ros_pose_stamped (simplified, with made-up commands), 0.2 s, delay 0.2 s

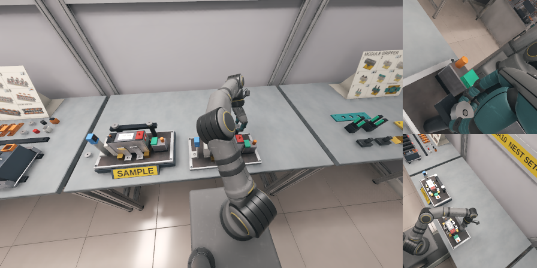R 429 -80 115, 1 1 -100, -98 -21 -1, 20, tips 14 16 105, 19 49 106, 3 48 105. Base. Head -6 53. Camera 14 151 632, 60 -6 -80, -10 -100 0
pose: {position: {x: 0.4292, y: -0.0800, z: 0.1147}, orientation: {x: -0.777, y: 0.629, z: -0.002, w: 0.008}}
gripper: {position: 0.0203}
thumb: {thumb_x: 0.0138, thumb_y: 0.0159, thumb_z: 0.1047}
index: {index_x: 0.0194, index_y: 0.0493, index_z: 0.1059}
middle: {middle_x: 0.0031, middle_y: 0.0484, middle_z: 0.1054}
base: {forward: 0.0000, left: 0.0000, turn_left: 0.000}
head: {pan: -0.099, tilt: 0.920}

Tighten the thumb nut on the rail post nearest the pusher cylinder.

pose: {position: {x: 0.4283, y: -0.0786, z: 0.1143}, orientation: {x: -0.776, y: 0.631, z: -0.001, w: 0.008}}
gripper: {position: 0.0246}
thumb: {thumb_x: 0.0137, thumb_y: 0.0134, thumb_z: 0.1048}
index: {index_x: 0.0198, index_y: 0.0520, index_z: 0.1062}
middle: {middle_x: 0.0022, middle_y: 0.0512, middle_z: 0.1056}
